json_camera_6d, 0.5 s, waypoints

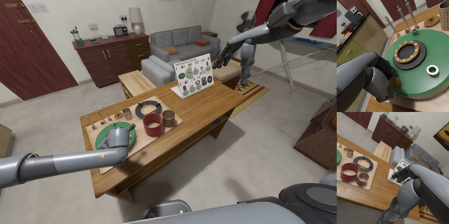R 195 -126 357, 0 68 73, -36 -68 63, 96, tips 17 -13 122, 29 106 123, 6 107 125, -18 107 121. L -283 199 607, 0 69 73, 95 22 -21, 21, tips 17 -27 123, 25 -65 124, 6 -64 124, -13 -40 64. Camera 660, 0 -68 -73
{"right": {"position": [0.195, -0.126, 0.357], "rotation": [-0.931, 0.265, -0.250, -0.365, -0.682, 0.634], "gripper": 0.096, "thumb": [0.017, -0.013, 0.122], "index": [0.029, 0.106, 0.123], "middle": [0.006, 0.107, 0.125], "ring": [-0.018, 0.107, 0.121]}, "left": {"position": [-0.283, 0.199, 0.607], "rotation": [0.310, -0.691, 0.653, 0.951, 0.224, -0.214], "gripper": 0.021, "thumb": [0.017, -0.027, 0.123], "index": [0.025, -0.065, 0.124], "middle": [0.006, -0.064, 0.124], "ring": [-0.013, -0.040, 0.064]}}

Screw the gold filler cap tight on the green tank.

{"right": {"position": [0.195, -0.126, 0.357], "rotation": [-0.931, 0.265, -0.250, -0.364, -0.682, 0.634], "gripper": 0.096, "thumb": [0.017, -0.013, 0.122], "index": [0.029, 0.106, 0.124], "middle": [0.006, 0.107, 0.125], "ring": [-0.018, 0.107, 0.121]}, "left": {"position": [-0.282, 0.198, 0.607], "rotation": [0.985, -0.132, 0.113, 0.174, 0.713, -0.679], "gripper": 0.006, "thumb": [0.019, -0.052, 0.114], "index": [0.024, -0.052, 0.120], "middle": [0.006, -0.052, 0.119], "ring": [-0.013, -0.040, 0.059]}}
